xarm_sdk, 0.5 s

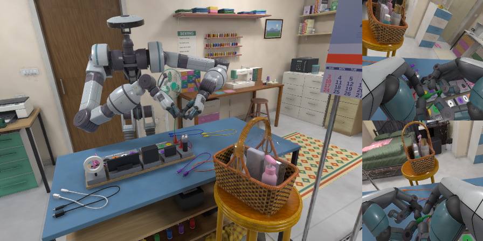R 557 260 211, -16 62 -77, 98 3 -18, 9, tips 24 37 133, 26 79 135, 8 55 93. L 555 276 192, -7 -80 -60, -97 -8 22, 0, tips 25 -45 133, 28 -69 136, 8 -56 79. Base. Camera 1617 83 576, -92 16 -35, 19 98 -4
right.set_servo_cartesian([557.1, 260.0, 211.5, -166.8, -38.1, 83.5])
right.set_gripper_position(68)
right.move_thumb(23.9, 37.1, 132.9)
right.move_index(26.3, 79.4, 135.4)
right.move_middle(8.5, 54.7, 92.5)
left.set_servo_cartesian([555.2, 276.5, 192.2, 159.7, -50.2, -69.4])
left.set_gripper_position(0)
left.move_thumb(24.8, -45.4, 133.2)
left.move_index(28.4, -69.4, 135.6)
left.move_middle(8.5, -55.6, 78.5)
base.move(0.0, 0.0, 0.0)

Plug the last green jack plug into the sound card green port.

right.set_servo_cartesian([557.0, 259.9, 211.5, -166.8, -38.1, 83.5])
right.set_gripper_position(12)
right.move_thumb(23.8, 41.6, 132.9)
right.move_index(26.3, 72.5, 135.5)
right.move_middle(8.5, 54.8, 93.3)
left.set_servo_cartesian([555.1, 276.1, 192.4, 159.7, -50.2, -69.5])
left.move_thumb(25.5, -50.2, 131.7)
left.move_index(29.2, -62.4, 131.4)
left.move_middle(8.5, -55.7, 79.3)
base.move(0.0, 0.1, 0.0)
